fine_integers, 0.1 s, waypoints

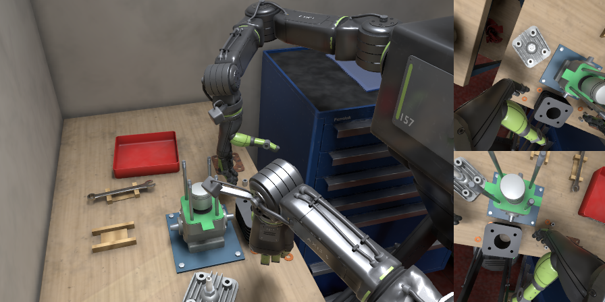R 323 -238 129, -63 41 -66, 56 -34 -75, 96, tips 15 -24 116, 21 117 117, 4 118 118, -13 118 115, -28 115 95. L 380 -70 125, -45 -73 -52, -30 -42 86, 96, tips 15 12 123, 21 -102 125, 4 -106 125, -13 -107 121, -28 -101 104. Base. Camera 666 440 706, -31 -76 -57, -93 38 0
32301,-23834,12941,-20420,-11378,4959,9600,1531,-2379,11645,2069,11681,11714,376,11793,11831,-1295,11753,11509,-2819,11460,9454,38009,-7047,12528,20368,-6153,-3102,9600,1510,1195,12304,2070,-10176,12545,372,-10644,12517,-1270,-10694,12130,-2754,-10105,10401,0,0,0

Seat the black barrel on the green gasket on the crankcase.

32470,-23795,12389,-20436,-7194,3611,9600,1539,-2442,11671,2075,11750,11711,380,11791,11836,-1298,11756,11505,-2767,11399,9567,35639,-8268,11901,19061,-2649,-1513,9600,1502,1299,12244,2084,-10657,12353,377,-10646,12513,-1265,-10697,12127,-2822,-10373,10252,-5,-7,-10
